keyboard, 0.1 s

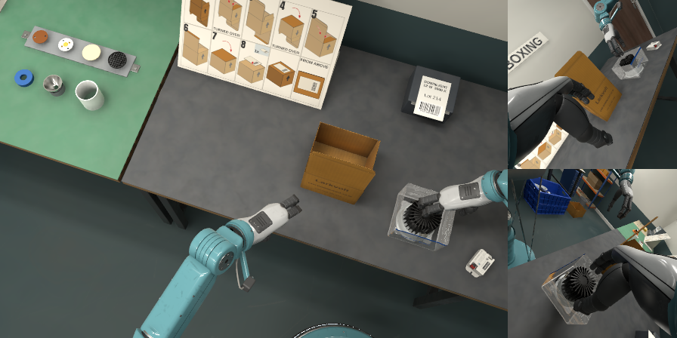R 432 1150 284, 0 100 -5, -100 1 3, 70, tips 15 4 124, 21 89 125, 4 89 125. L 53 1107 250, 24 95 20, -73 31 -61, 78, tips 15 0 124, 21 -93 125, 4 -93 125. Base. Camera 2102, 0 95 32, 100 0 0

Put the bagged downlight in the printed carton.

R> d4 f2 s1 q4
